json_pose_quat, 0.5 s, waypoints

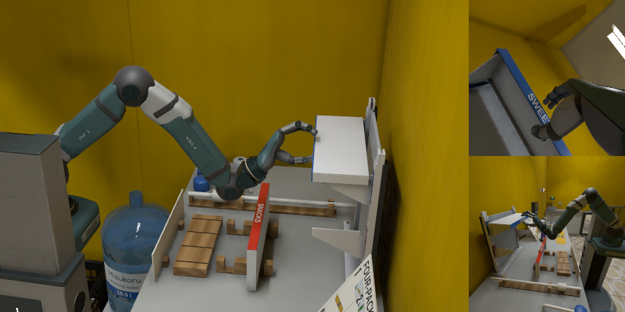R 197 -661 347, -3 -100 8, 30 6 95, 48, tips 15 15 124, 21 78 125, 4 78 125. Base. Camera -1116 -729 965, 88 18 -45, 20 -98 0
{"arm": {"position": [0.197, -0.661, 0.347], "rotation": [0.723, 0.674, 0.092, -0.120], "gripper": 0.048, "thumb": [0.015, 0.015, 0.124], "index": [0.021, 0.078, 0.125], "middle": [0.004, 0.078, 0.125]}, "base": [0.000, 0.000, 0.000]}

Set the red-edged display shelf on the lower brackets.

{"arm": {"position": [0.195, -0.608, 0.316], "rotation": [0.586, 0.792, 0.137, -0.104], "thumb": [0.015, 0.016, 0.124], "middle": [0.004, 0.077, 0.125]}}
